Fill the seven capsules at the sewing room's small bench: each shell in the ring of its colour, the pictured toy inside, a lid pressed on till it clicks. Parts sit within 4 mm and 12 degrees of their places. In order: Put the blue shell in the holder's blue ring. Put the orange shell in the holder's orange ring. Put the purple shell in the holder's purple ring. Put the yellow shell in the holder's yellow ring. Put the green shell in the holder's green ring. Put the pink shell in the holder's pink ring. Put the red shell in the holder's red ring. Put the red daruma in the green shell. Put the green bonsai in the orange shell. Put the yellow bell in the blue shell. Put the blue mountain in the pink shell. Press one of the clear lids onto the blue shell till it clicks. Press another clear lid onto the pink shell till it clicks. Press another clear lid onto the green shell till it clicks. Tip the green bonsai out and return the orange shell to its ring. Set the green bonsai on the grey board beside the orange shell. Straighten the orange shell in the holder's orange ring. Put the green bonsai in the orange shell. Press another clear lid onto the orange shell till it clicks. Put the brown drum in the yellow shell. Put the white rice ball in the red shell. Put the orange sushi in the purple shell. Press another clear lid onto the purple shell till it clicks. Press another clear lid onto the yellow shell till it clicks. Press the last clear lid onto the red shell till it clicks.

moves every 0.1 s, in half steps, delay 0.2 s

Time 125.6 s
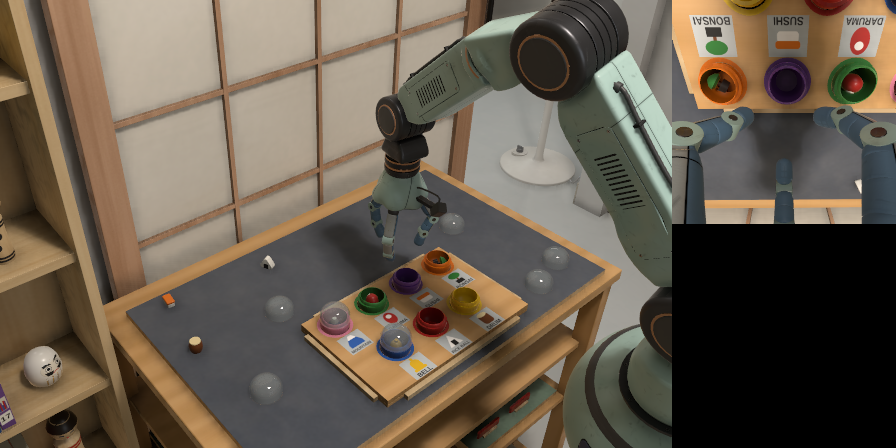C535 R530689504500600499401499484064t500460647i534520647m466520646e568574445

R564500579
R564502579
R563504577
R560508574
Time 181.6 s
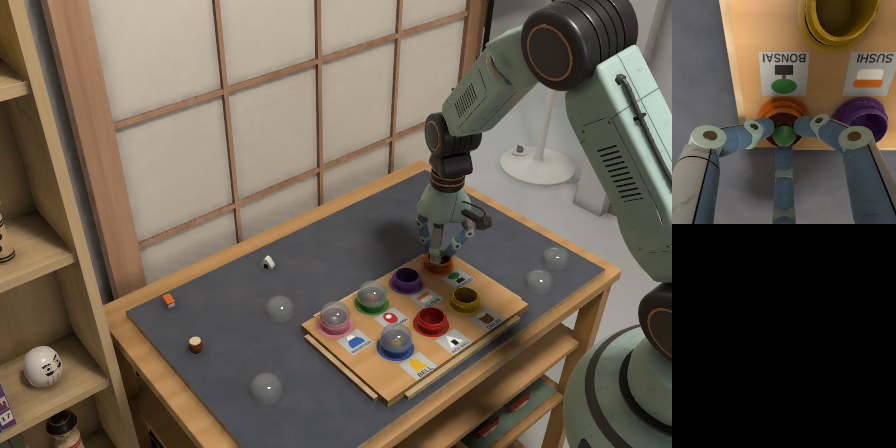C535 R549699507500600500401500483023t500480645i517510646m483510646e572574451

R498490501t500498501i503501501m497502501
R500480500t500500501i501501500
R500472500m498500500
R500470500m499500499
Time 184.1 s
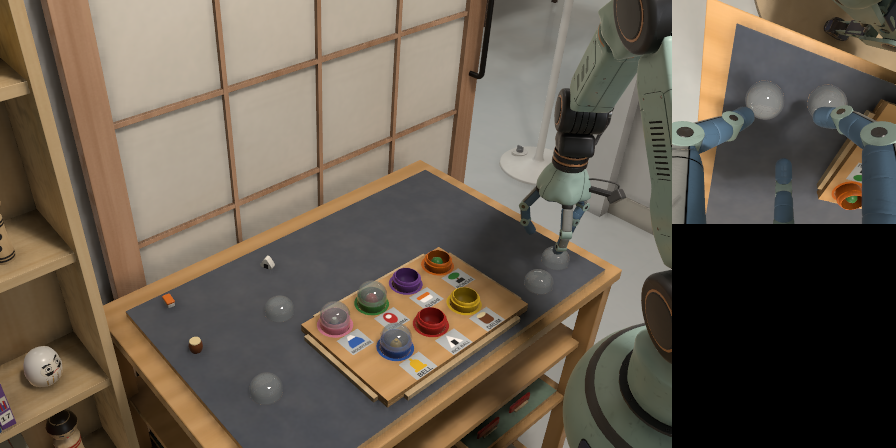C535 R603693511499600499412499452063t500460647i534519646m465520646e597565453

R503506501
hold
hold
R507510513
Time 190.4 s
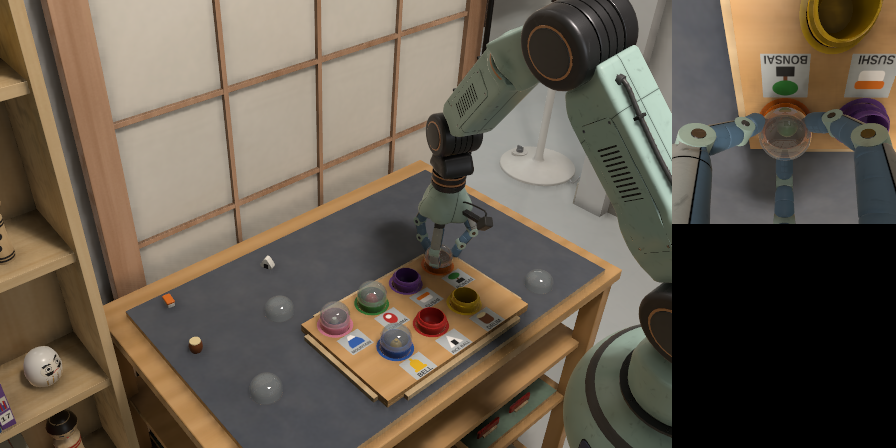C535 R550700507500600500401500484043t500472646i526515645m474516645e572575451

R500530500
R500532500
R500532500
hold
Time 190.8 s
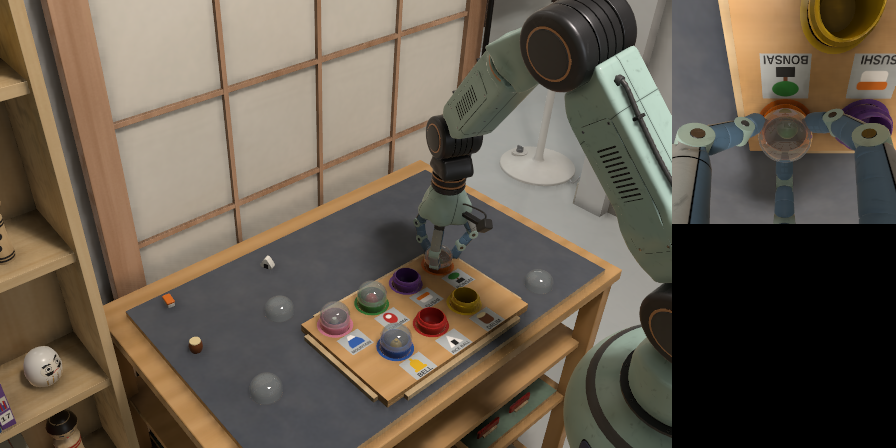C535 R549701508500600500401500484043t500472645i526515644m474516645e572575452

R500524500
R500516500
R500512500
R500508500
R500508500
hold
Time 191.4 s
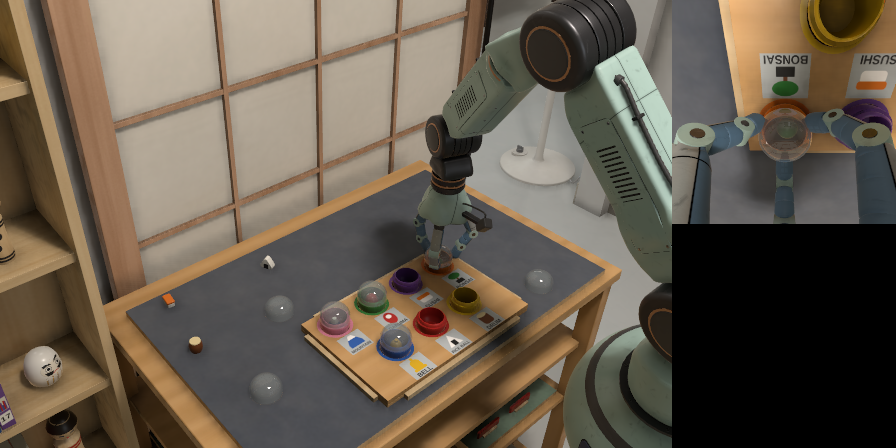C535 R549700507500600500401500484043t500472645i526515644m474516645e572575451

hold
R502506499t500525489i470483485m530482484
R502502499t500520492i476486490m524485489
R500498500t500517494i480488492m520487492
R500494500t500514495i483490493m517489493
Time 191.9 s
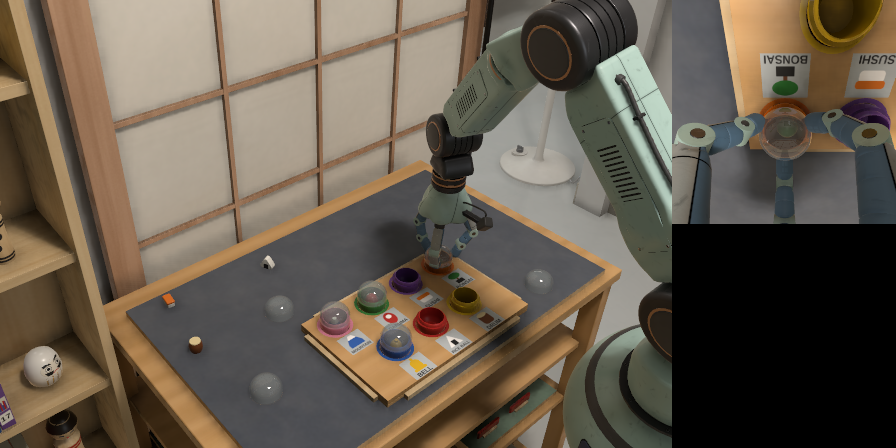C535 R550700507500600500401500484043t500472645i526515645m474516645e572575451

R500488500t500512496i485491494m515490494
R500482500t500511496i486492495m514491495
R500486500i487493495m513492495
Rt500510497i488493496m512492496
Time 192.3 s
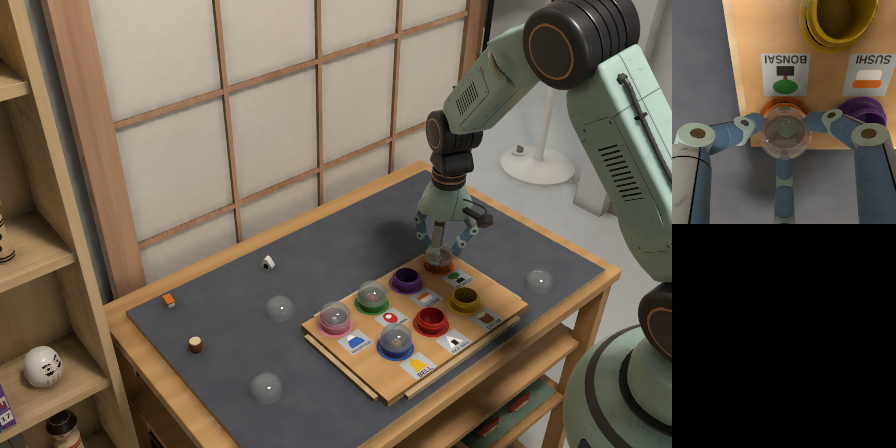C535 R550698507500600500401500484044t500471646i526515646m474516646e572574451

Ri489493496
Rt500509497i489494496m511492496
R500502500t500508498i490494497m510493497
R500506500t500507498i492495497m508494497
R501512502t500506498i493496498m507495497
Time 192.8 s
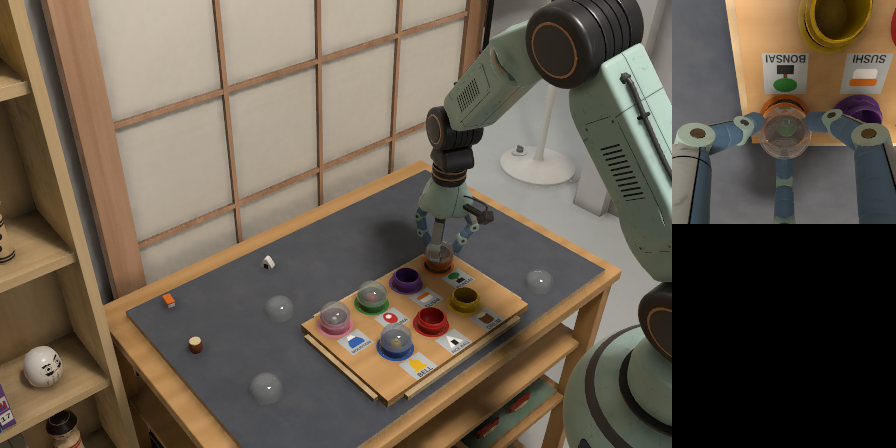C535 R550697507500600500401500484045t500471646i527515646m473516646e573573450

R501514502i494497498m507496498
R500510500t500505498m506496498
R500506500i495497498
R500506500
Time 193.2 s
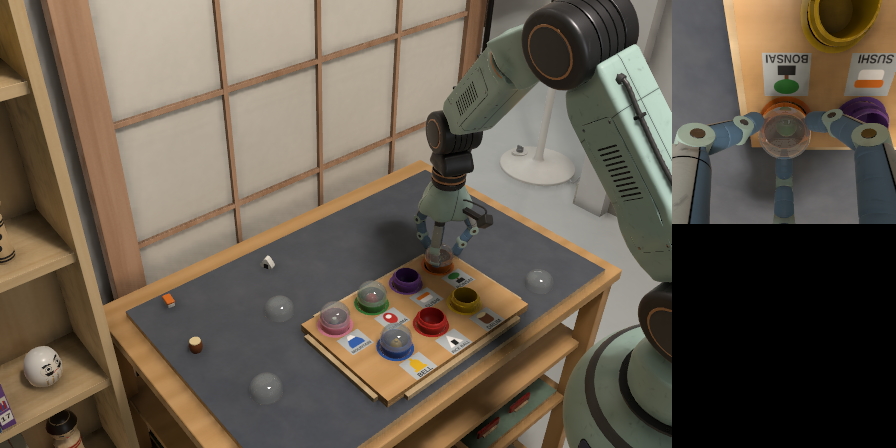C535 R550699508500600499401500484045t500470646i527516646m473516646e572574451

Rt500504499m505496498
Ri495497499
hold
Rm505497499
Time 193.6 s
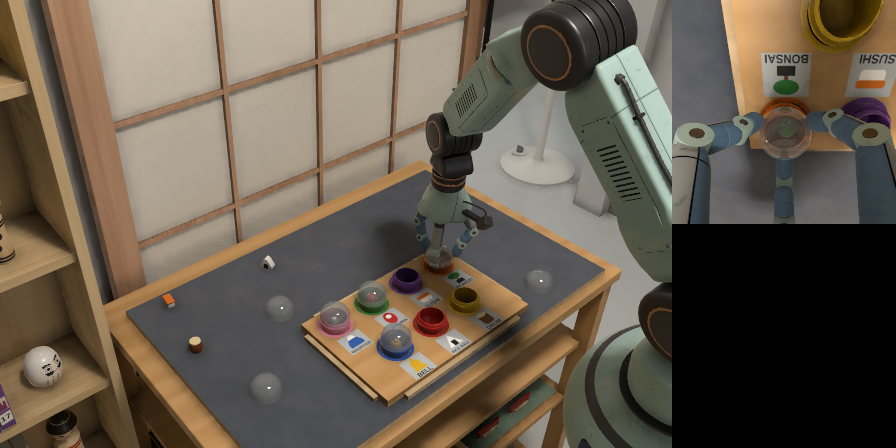C535 R550700508500600500401500484046t500470646i527516646m473516646e572575451

Rt500504499i497498499m504498499
Rt500501500i499499500m501499500
Rt500499500i501501500m499500500
Rt500497500i503502500m497501500
Rt500495500i504503500m496502500
Rt500492500i507504500m493504500
Ri504502500m496503500
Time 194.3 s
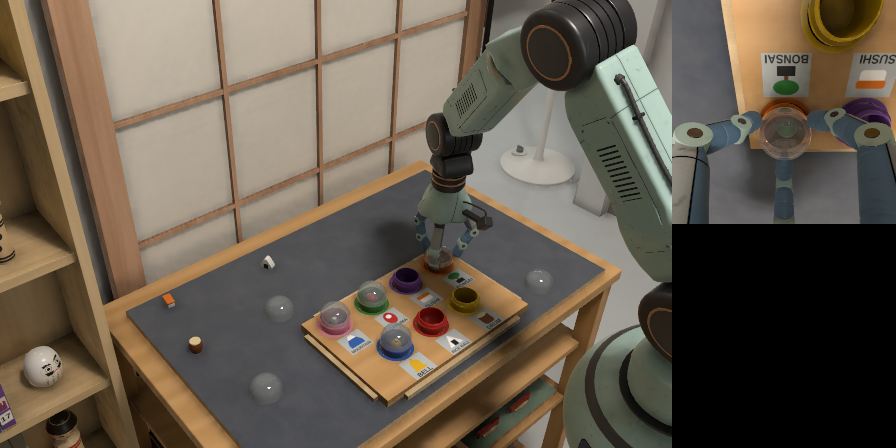C535 R550700508500600500401500484052t500467647i530517646m470517646e572575452

hold
Ri501500501
R500498500
R500496500
R500490500
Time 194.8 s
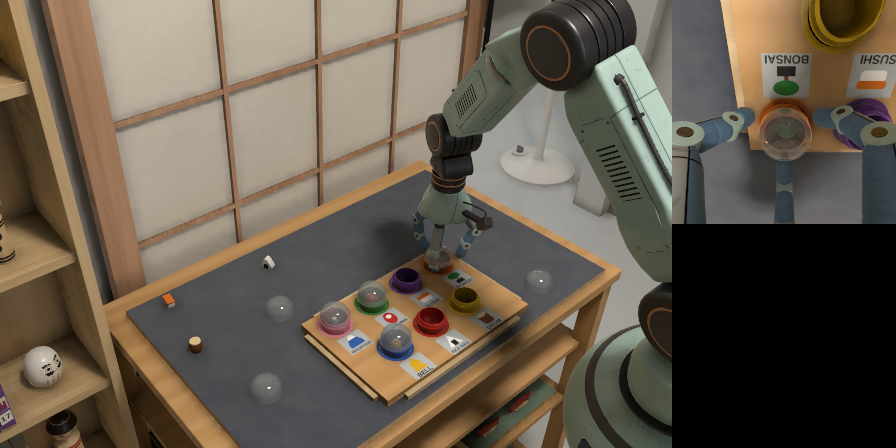C535 R550700508500600500401500484063t500460647i535520646m466520646e572575451

R500482500
R500472500
R500464500
R500462500
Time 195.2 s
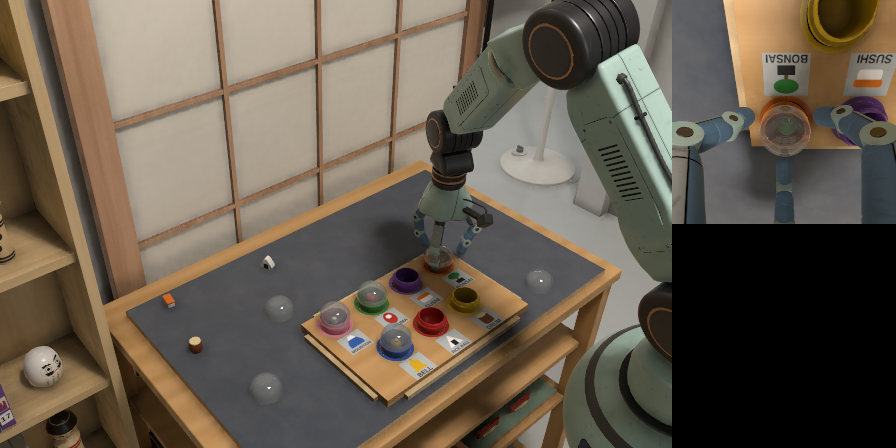C535 R550697508500600500401500484063t500460647i535520647m466520646e573573450

R500464500
R500480500
R500494500
hold
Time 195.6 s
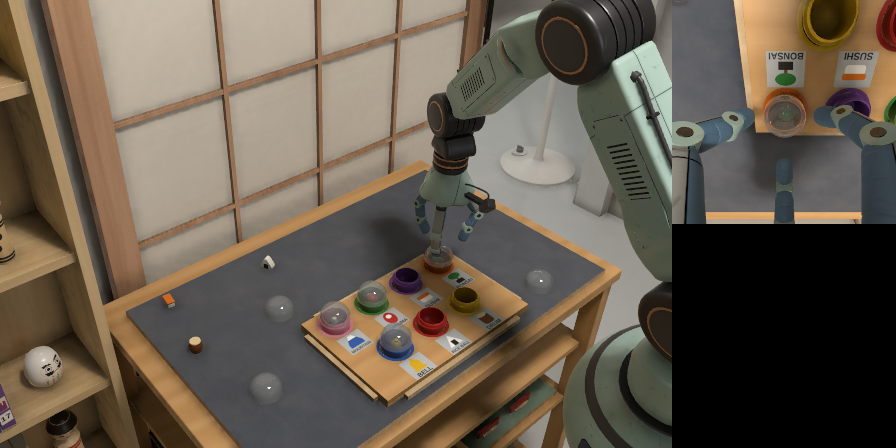C535 R550690508500600500401500483063t500460647i535520647m466520646e575571447

hold
B502500500
B510500500
B520500501
B531500501
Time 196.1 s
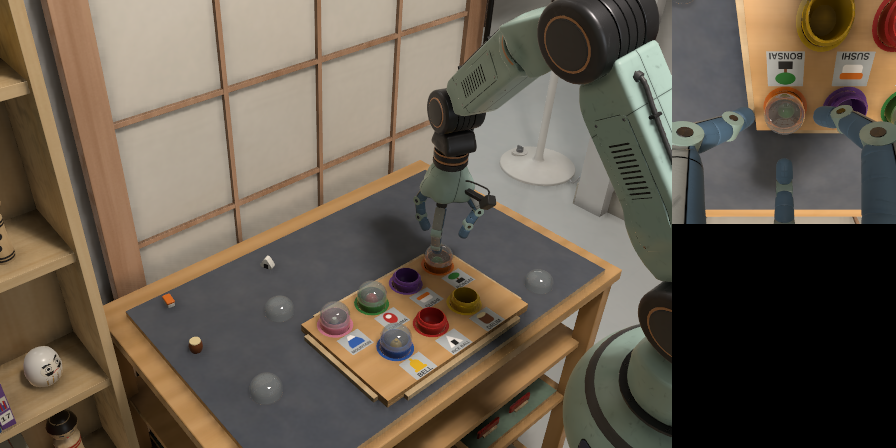C535 R549689507500600499401500484063t500460647i535520647m466520646e574570446

B542501501
B550501501
B556501502
B561500502
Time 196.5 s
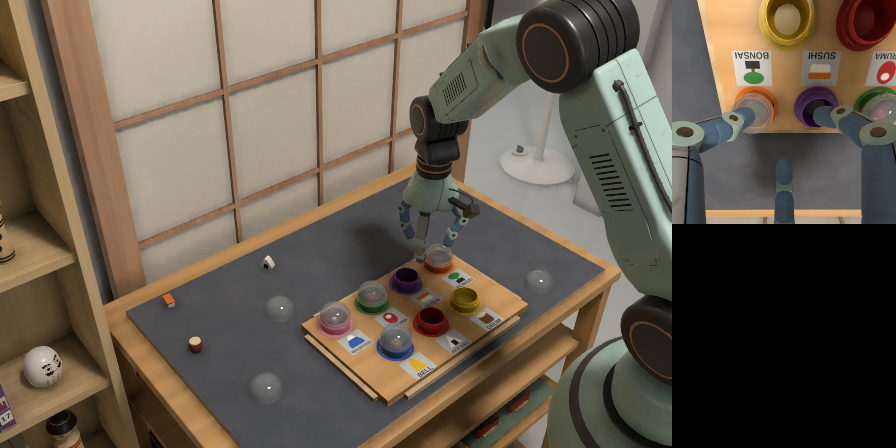C535 R537689498500600499401500483063t500460647i535520647m466520646e561570435

R500500500 B564500502
B566501502
B566501502
B564501501
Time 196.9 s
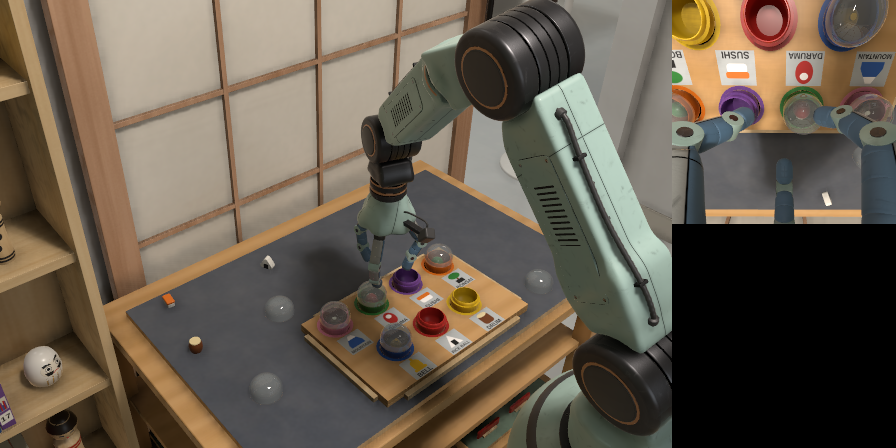C535 R518689483500600499402500483063t500460647i535520647m466520646e545570421

B559500501
B553500502
B547500502
B537501501
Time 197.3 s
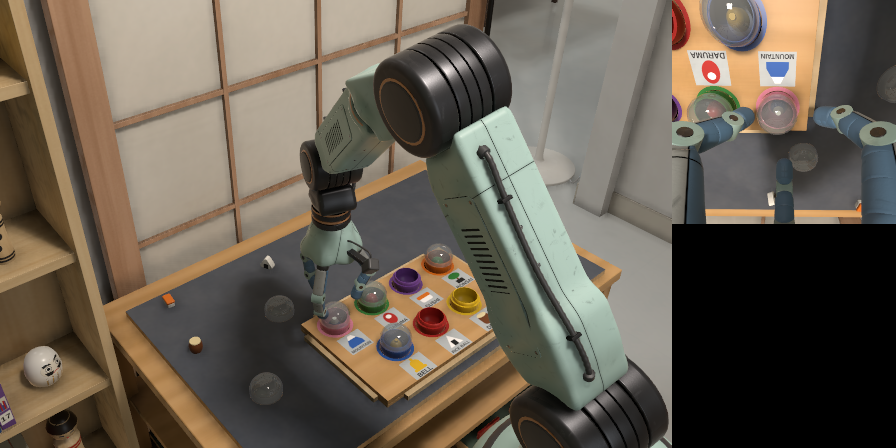C535 R494689462500600500402500482063t500460647i535520647m466520646e518570400

B528501501
B517500500
B507500500
hold
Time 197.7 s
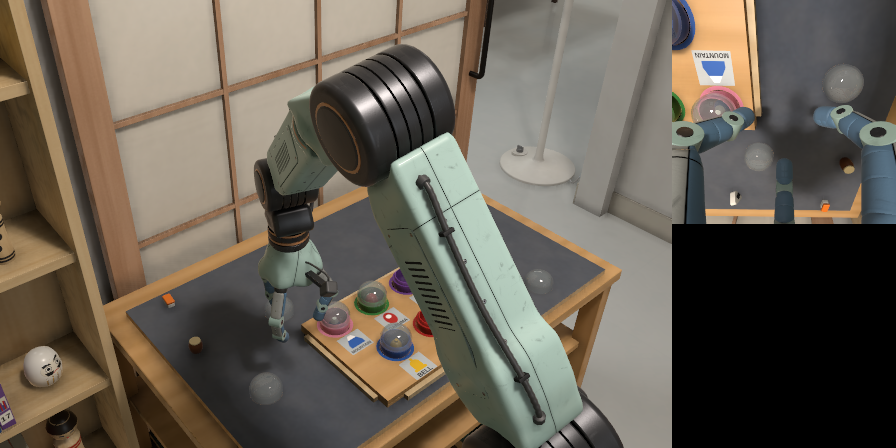C535 R483689452500600500402500482063t500460647i535520647m466520646e510570392

hold
hold
hold
hold
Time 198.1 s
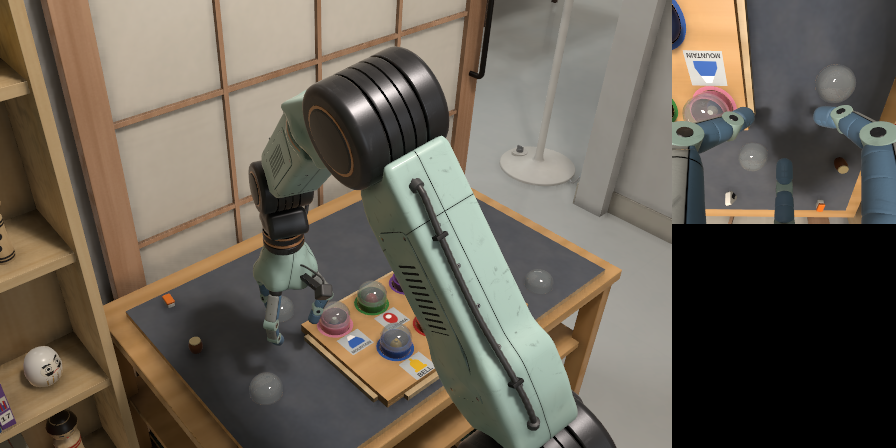C535 R482689452500600500402500482063t500460647i535520647m466520646e508570391

hold
R478500504t500506500i494497500m504497501
R451500506t500512500i489494500m509494501
R429500508t500512500i489494500m510494500
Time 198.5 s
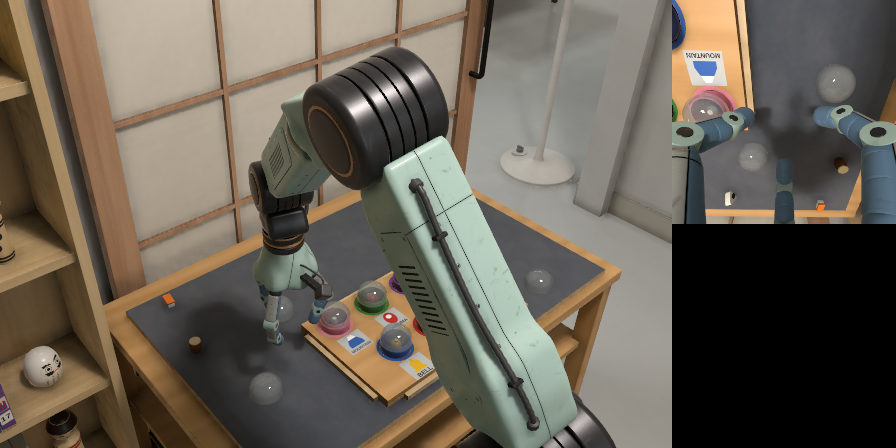C535 R480689452500600500402500482061t500462647i534519647m467520646e508571391

R415500511t500502499i498499499m502499499
R403500513t500505499i493496498m506496498
R399504514501502502500t500504500i496498500m504498500
R407516512t500503501m503498501
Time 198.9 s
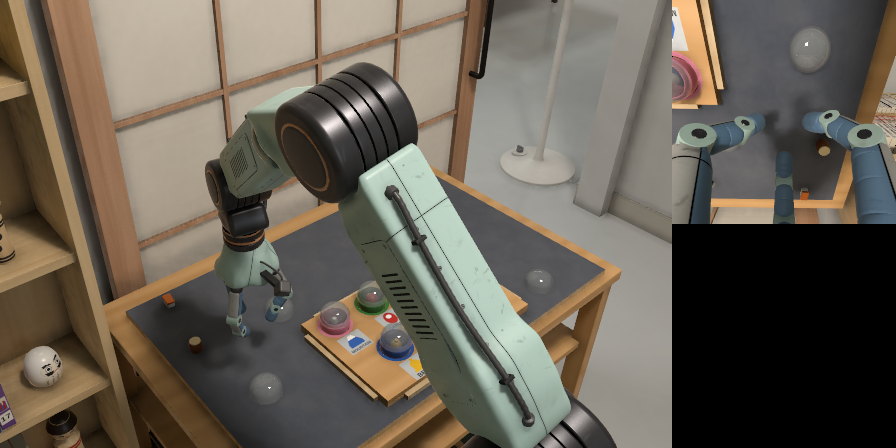C535 R465689454500600499402500482043t500471646i525514646m474515646e502575393

R423528510t500499500i500500501m499500500
R448534508t500505499i494497498m506497498
R470536504t500501500i499500500m501500500
R488522502t500504499i495497498m505497499
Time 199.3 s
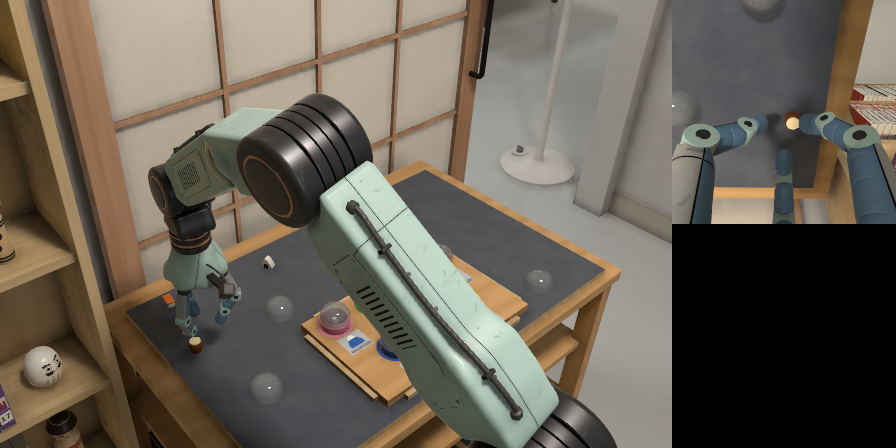C535 R445694456500600500402500483033t500475646i521512646m478513646e491587398

Rt500498501i503501501m499500501
R500500500
Rt500498501i503502501m498501501
R500502500
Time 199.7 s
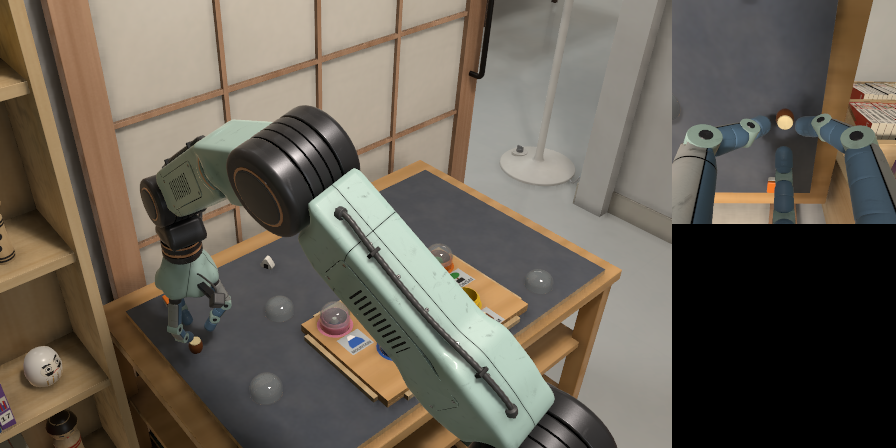C535 R443697457500600500402500483031t500476647i520511646m480511646e490589399

R498518501
R496534501
R496538501
R499530503
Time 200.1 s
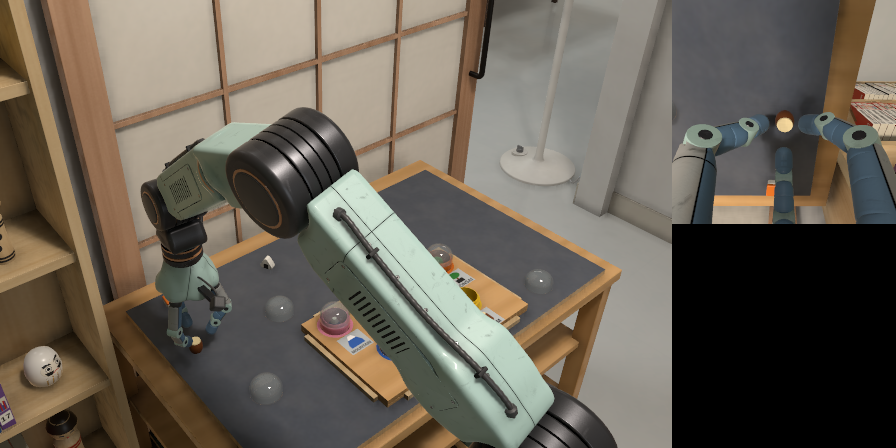C535 R443700457500600500402500483033t500475647i521512647m479512646e489589399

R500516500
hold
hold
hold
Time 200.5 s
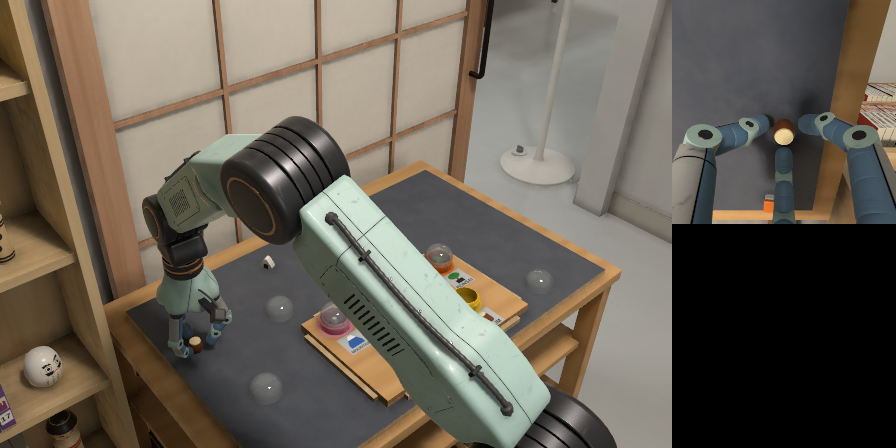C535 R443705457500600500402500483033t500475647i521512647m479512646e487593401

Rt500505500i496497500m504498500
hold
Rt500506500i496497500m504498500
Rt500505500i495498500m504498500
Rt500505500i495498500m504498500
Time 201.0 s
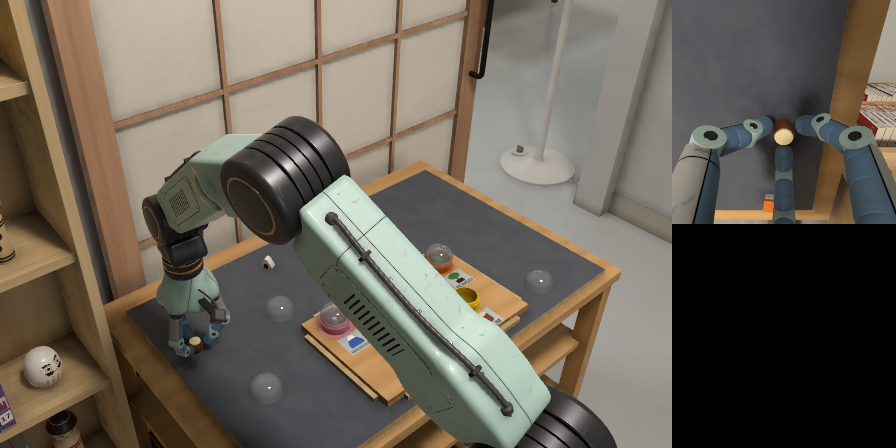C535 R443705457500600500402500483024t500481647i518510647m482510647e487593401

Rt500505500i495498500m504497500
Rt500506500i495497500m505497500
Rt500502499i498498499m503498499
Rt500503497i496497497m504498497
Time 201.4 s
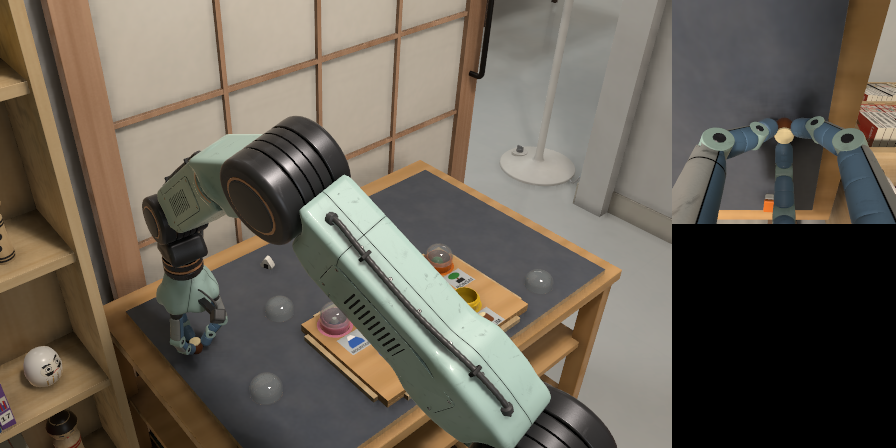C535 R443705457500600500402500483015t500485648i513508648m485509648e487593401

hold
R500494500t500503498i496498498
R500480500499502498500t500503499
R505462502
R513446502500500500500
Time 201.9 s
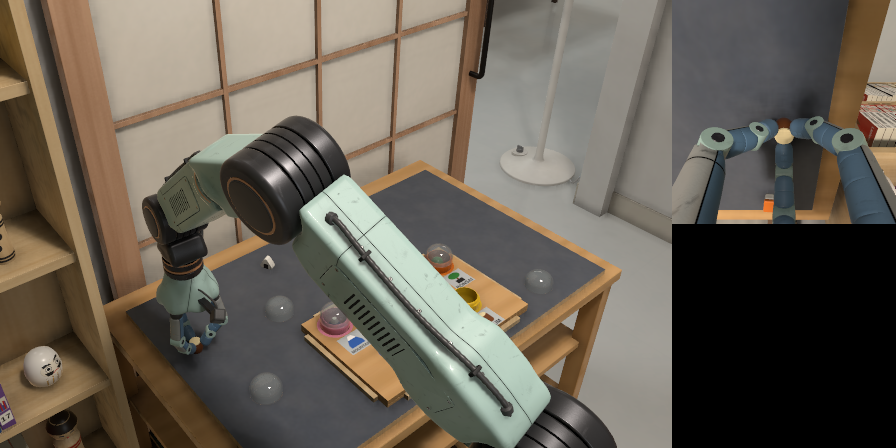C535 R443705457500600500402500483015t500485646i513508647m486508646e487592401

R534440505
R562446512
R585462519
R596480521
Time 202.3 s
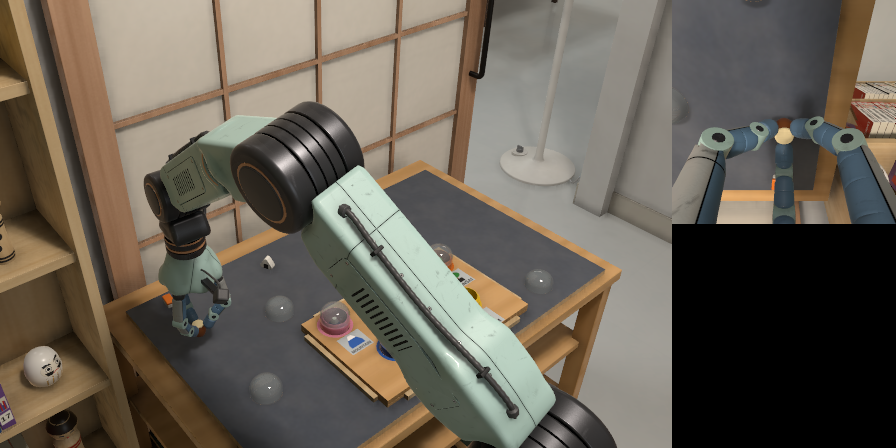C535 R448693458500600500401500483015t500485647i513508647m486509646e494584398

R603494521
R605500521
R605500521
R605500522501500497500
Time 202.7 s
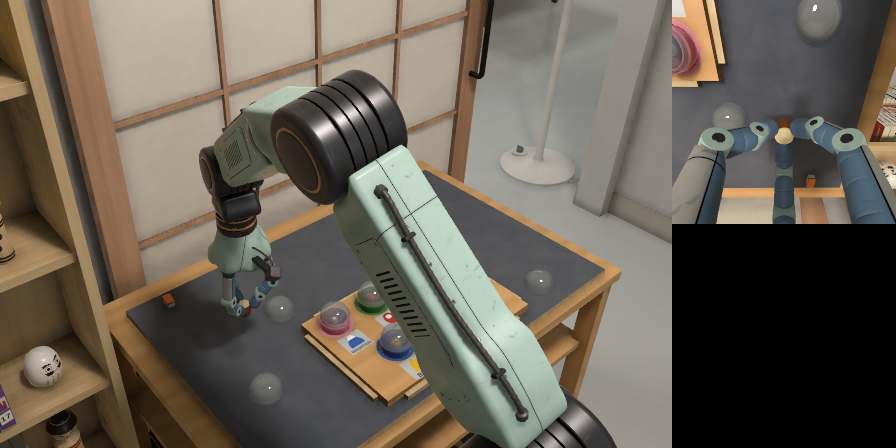C535 R469689463499600500401499483015t500485647i513508647m486509646e504577399

R605500522
R605498521
R605500521
R605500522
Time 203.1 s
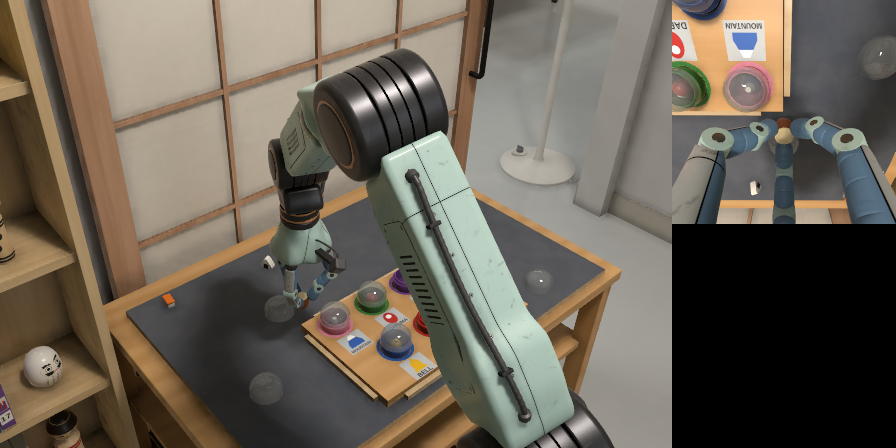C535 R490689467500600500401500483015t500485647i513508647m486509646e511574400

R605500522
R605500521
R605500521
R603500523
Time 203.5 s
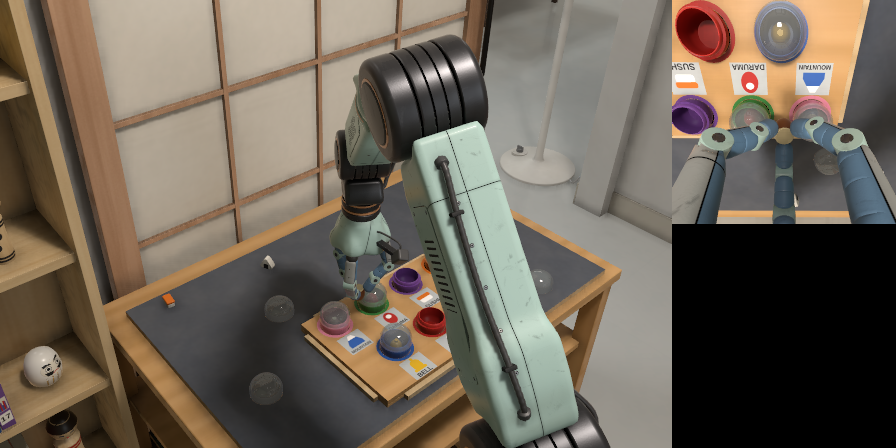C535 R513688471500600500401500483015t500485647i513508647m486508646e522571404

R603500523
R603502521
R598508519
R586514516
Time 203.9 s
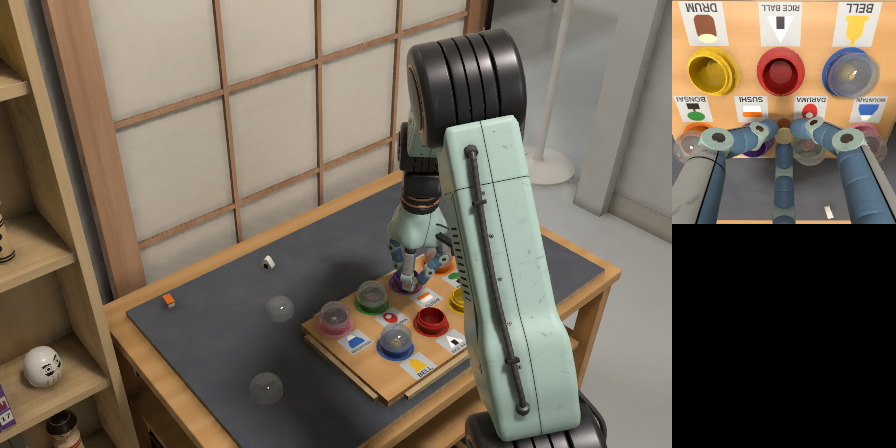C535 R538689477500600500401500483015t500485647i513508647m486508646e535572410

R567520515
R546526509
R525524504i496498498m503498499
hold
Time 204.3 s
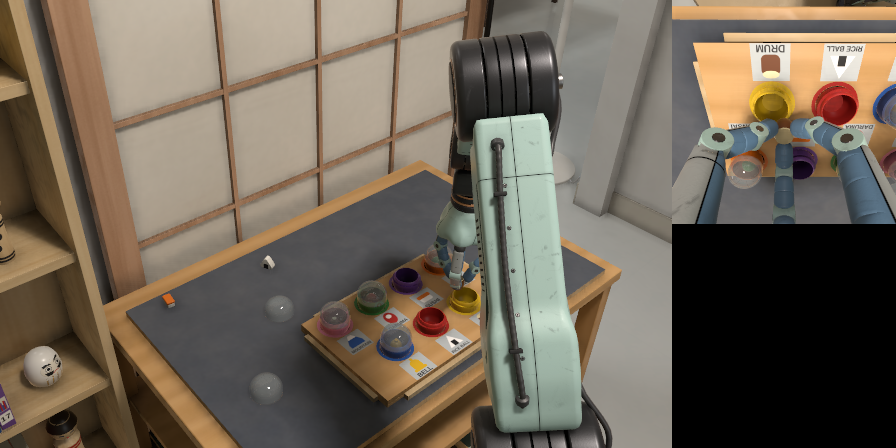C535 R555692480500600500401500483015t500485647i513508647m486508646e543574415

hold
R500500500
hold
hold
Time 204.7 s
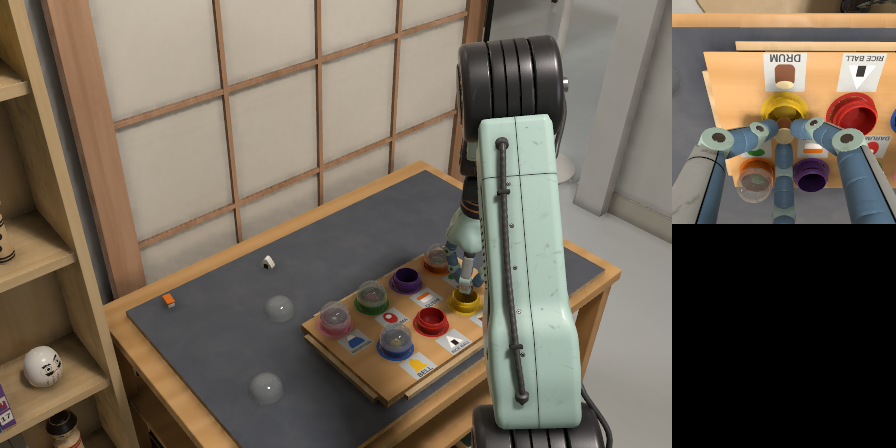C535 R557694481500600500401500483015t500485646i513508647m485509647e544575416

R498512501
R498524501
R500526500
R500520500
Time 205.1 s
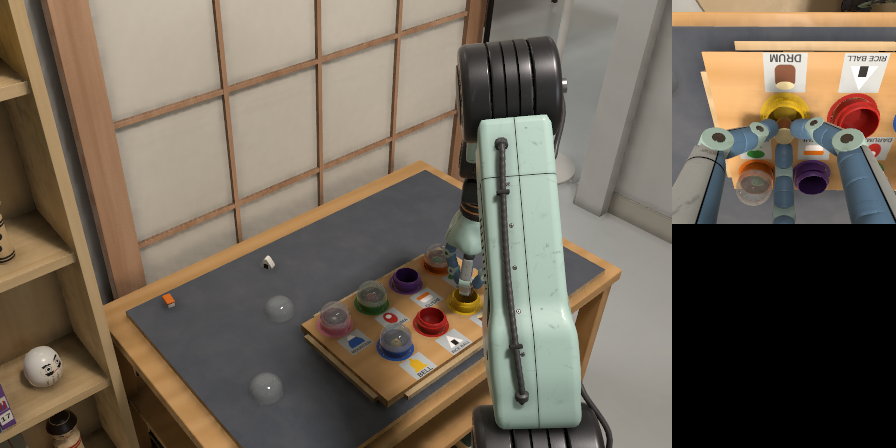C535 R557696481500600500401500483015t500485646i513508647m485508647e544576416

R499512498
hold
hold
hold
